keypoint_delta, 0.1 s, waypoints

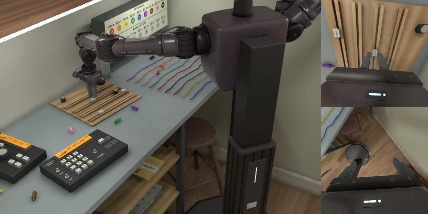R 586 709 1843, 0 100 0, 95 0 31, 110. L -358 979 1692, 0 100 0, -77 0 64, 23. Base. Camera 1038, -1 53 85, 100 3 0

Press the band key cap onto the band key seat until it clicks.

R500500500500500501500500501 L501505500498499501498500501 B499501500
